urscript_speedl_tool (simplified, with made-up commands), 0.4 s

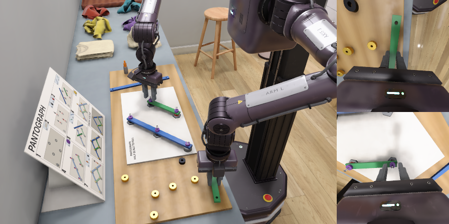R -101 695 958, 0 100 0, -83 0 55, 31. L 120 726 538, 0 100 0, 100 0 3, 18. Base. Camera 1541, -2 63 77, 100 3 0

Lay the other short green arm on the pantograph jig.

right: speedl(in_tool([-0.042, 0.107, -0.106, 0.00, 0.00, 0.36]), a=5)
right: rq_move(184)
left: speedl(in_tool([0.087, -0.045, -0.145, -0.01, -0.01, 0.18]), a=5)
left: rq_move(255)
set_base([0.000, 0.000, 0.000])
